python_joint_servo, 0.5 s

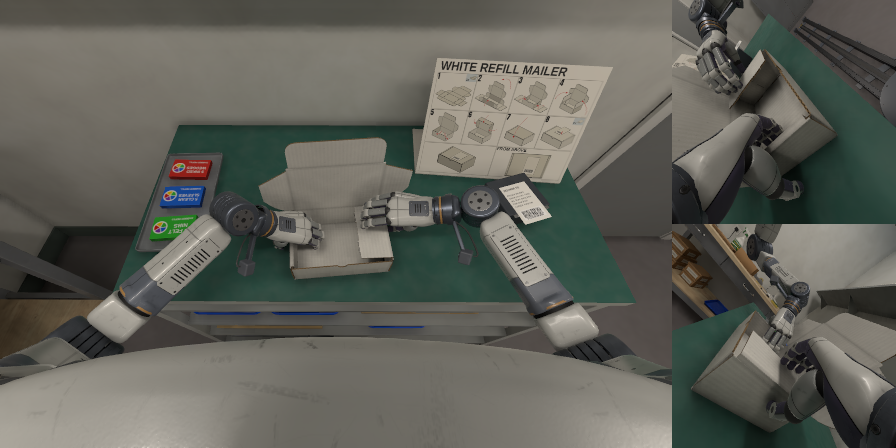R joints 10 31 -22 94 97 -64 -92, 462 -100 879, 23 50 -83, -8 86 50, 59, tips 15 9 124, 21 84 125, 4 83 125, -12 84 122, -28 86 109. L joints 15 32 -39 104 54 -63 -52, 439 96 820, 18 4 -98, -9 100 2, 71, tips 15 -4 124, 21 -89 126, 4 -90 125, -13 -91 122, -28 -93 108. Torso joints 790. Base. Head 0 60. Camera 116 0 1485, 50 0 -87, 0 -100 0
right.servo_j([0.169, 0.538, -0.385, 1.640, 1.695, -1.111, -1.599])
right.gripper.move(0.059)
right.move_thumb(0.015, 0.009, 0.124)
right.move_index(0.021, 0.084, 0.125)
right.move_middle(0.004, 0.083, 0.125)
right.move_ring(-0.012, 0.084, 0.122)
right.move_little(-0.028, 0.086, 0.109)
left.servo_j([0.254, 0.552, -0.679, 1.813, 0.942, -1.102, -0.915])
left.gripper.move(0.071)
left.move_thumb(0.015, -0.004, 0.124)
left.move_index(0.021, -0.089, 0.126)
left.move_middle(0.004, -0.090, 0.125)
left.move_ring(-0.013, -0.091, 0.122)
left.move_little(-0.028, -0.093, 0.108)
torso.move(0.790)
base.move(0.000, 0.000, 0.000)
head.move(0.001, 1.046)

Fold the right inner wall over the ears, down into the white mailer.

right.servo_j([0.280, 0.571, -0.590, 1.780, 1.231, -1.091, -1.248])
right.gripper.move(0.055)
right.move_thumb(0.015, 0.012, 0.125)
right.move_index(0.021, 0.082, 0.126)
right.move_middle(0.004, 0.078, 0.125)
right.move_ring(-0.012, 0.079, 0.122)
right.move_little(-0.028, 0.082, 0.109)
left.servo_j([0.255, 0.549, -0.682, 1.809, 0.938, -1.103, -0.914])
left.gripper.move(0.073)
left.move_thumb(0.015, -0.003, 0.125)
left.move_index(0.022, -0.093, 0.126)
